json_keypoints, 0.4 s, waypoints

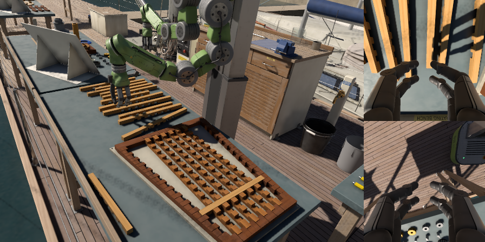R 215 -608 85, 0 0 -100, 0 100 0, 23, tips 18 -19 146, 18 19 146, -18 19 146, -18 -19 146. L 461 156 75, 0 1 -100, -32 95 1, 23, tips 19 19 146, 18 -19 146, -18 -19 147, -18 19 146. Base. Camera 523 1213 633, -27 -81 -52, -96 28 7
{"right": {"points": [214.7, -607.6, 205.2, 214.7, -629.1, 85.2, 214.7, -586.3, 85.1], "thumb": [18.4, -19.3, 146.4], "index": [18.4, 19.5, 146.5], "middle": [-18.4, 19.5, 146.5], "ring": [-18.4, -19.5, 146.5]}, "left": {"points": [461.2, 155.4, 195.2, 454.4, 176.7, 75.4, 468.3, 136.2, 75.0], "thumb": [18.6, 19.4, 146.2], "index": [18.4, -19.4, 146.3], "middle": [-18.4, -19.0, 146.5], "ring": [-18.4, 18.9, 146.2]}, "base": [0.0, 0.0, 0.000]}

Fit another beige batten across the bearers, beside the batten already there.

{"right": {"points": [214.6, -607.5, 205.2, 214.6, -628.9, 85.2, 214.6, -586.2, 85.2], "thumb": [18.4, -19.5, 147.2], "index": [18.4, 19.0, 146.9], "middle": [-18.4, 19.0, 146.9], "ring": [-18.4, -19.0, 146.9]}, "left": {"points": [409.2, 16.4, 187.3, 402.5, 36.3, 67.3, 416.2, -3.8, 67.4], "thumb": [18.6, 18.7, 146.1], "index": [18.4, -19.5, 146.3], "ring": [-18.4, 19.0, 146.2]}, "base": [0.1, 0.1, 0.000]}
